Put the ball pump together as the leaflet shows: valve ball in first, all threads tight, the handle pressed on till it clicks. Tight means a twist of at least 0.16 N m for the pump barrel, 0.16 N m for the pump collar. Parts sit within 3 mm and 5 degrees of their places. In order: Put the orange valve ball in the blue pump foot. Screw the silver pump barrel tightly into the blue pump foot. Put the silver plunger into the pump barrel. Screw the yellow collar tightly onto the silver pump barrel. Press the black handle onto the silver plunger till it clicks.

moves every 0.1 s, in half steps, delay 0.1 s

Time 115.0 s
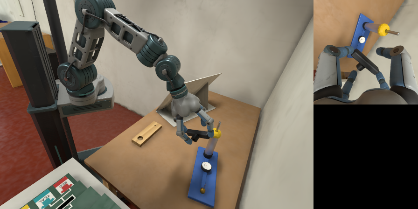C533 R547598366551584482551453428096t500443658i552500658m500558658r448500658e453510398

R597456552555586456500
R595464551550574460500
R582470544542558467500
R562484534528540478500
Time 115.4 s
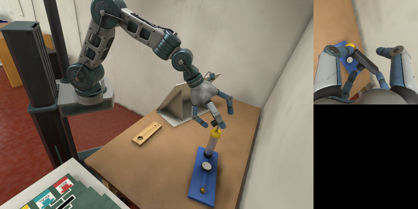C533 R568589377562575477486482403096t500443658i552500658m500558658r448500658e463511405

R542498524518524485500e529514511
R521502512508512491500e514512504
hold
hold
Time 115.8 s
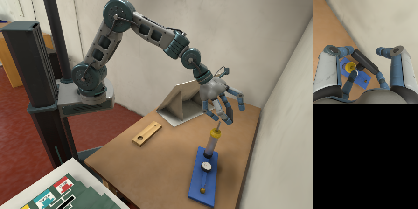C533 R578587382566571474464500407096t500443658i552500658m500558658r448500658e469513408

R500500500500498500500
hold
hold
hold
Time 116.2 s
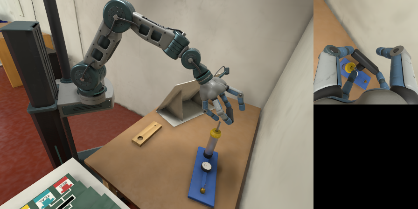C533 R578587382566570475464500407096t500443658i552500658m500558658r448500658e469513407

R499510503
R499518503
R499522504
R497520505
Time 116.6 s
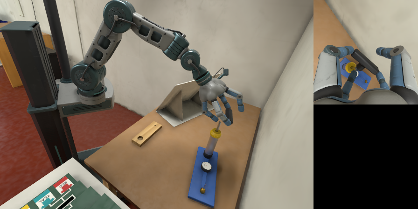C533 R578589382566570475464500407096t500443658i552500658m500558658r448500658e470513407

R493518504
R491512503
R487504504
R485498505
